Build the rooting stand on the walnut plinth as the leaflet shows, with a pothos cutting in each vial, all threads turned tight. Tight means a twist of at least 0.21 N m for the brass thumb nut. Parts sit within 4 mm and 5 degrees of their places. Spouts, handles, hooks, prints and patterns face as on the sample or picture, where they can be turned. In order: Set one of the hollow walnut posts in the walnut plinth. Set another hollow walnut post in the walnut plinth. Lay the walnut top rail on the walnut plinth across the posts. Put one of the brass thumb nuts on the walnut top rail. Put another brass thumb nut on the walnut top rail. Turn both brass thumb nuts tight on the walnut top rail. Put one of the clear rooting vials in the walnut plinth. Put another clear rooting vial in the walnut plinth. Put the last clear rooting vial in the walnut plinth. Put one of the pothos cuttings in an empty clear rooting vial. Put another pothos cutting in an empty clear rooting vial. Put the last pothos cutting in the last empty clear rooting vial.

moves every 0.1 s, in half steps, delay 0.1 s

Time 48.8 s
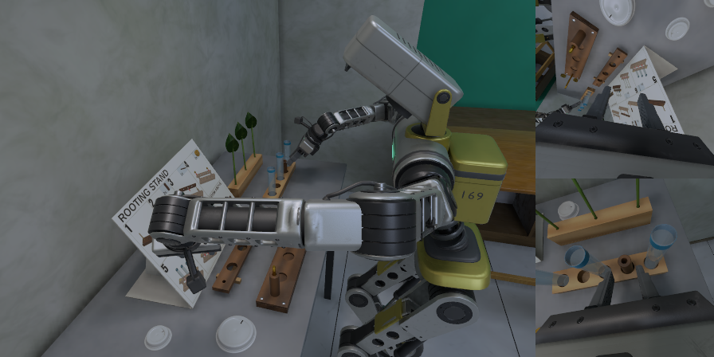C532 R509665549438576519529500596039e607625572 L455625382493582557401500489048e530576339

hold
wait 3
R498502500
R494508501
R485520506e489508498
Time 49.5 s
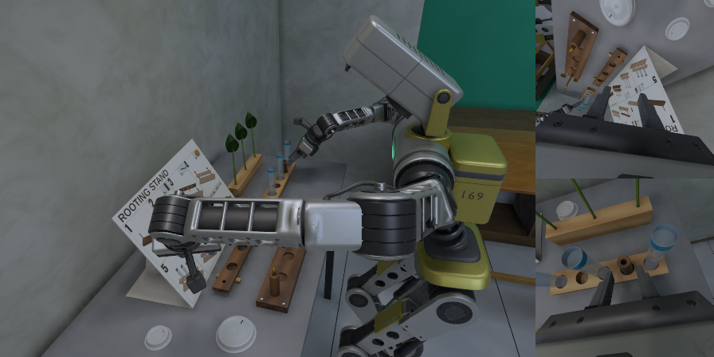C532 R508666549438576519529500596039e607626571 L455625382493582557401500489048e530576339

R477530507
R473534508
R475534508
R483524506
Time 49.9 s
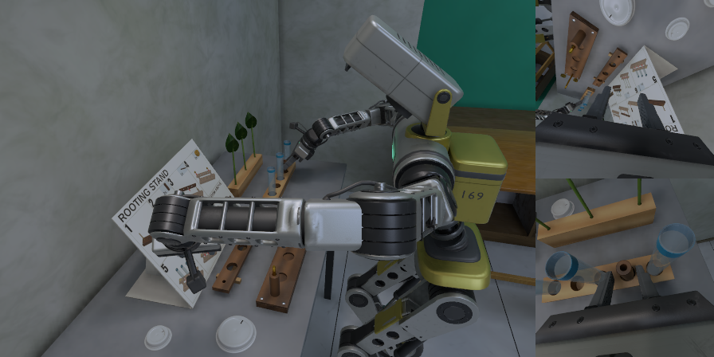C532 R504672551438577519529500596039e604630571 L455625382493582557401500489048e530576339

R490512502
hold
R498500500
R498498500500500500461
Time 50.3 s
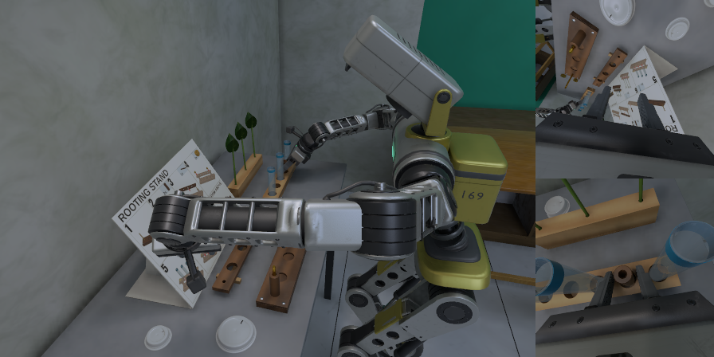C532 R502675551438577519529500596039e602632570 L455625382493582557401500489048e530576339

hold
R500500500
hold
hold
R500494500
